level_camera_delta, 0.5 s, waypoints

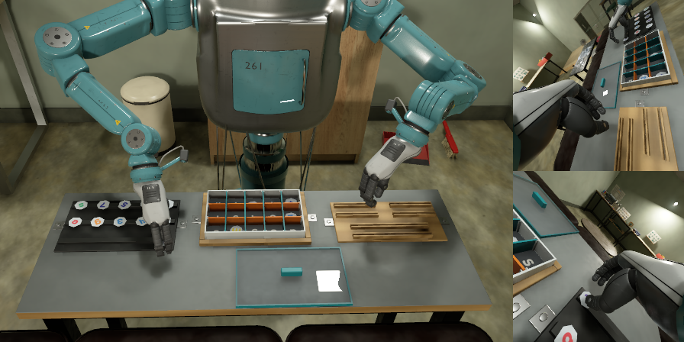R -190 759 634, 3 99 -13, 22 -14 -97, 30, tips 15 25 124, 23 70 125, 6 71 125. L 257 666 689, 0 100 0, 75 0 67, 12, tips 13 -33 124, 21 -61 125, 4 -61 125. Base. Camera 784, 1 66 75, 100 -1 0

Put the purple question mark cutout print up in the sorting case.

R498494516508500502503t500496501i500499500m500500500 L500500500500500500501t500500500i500500500m500500500 B500500500
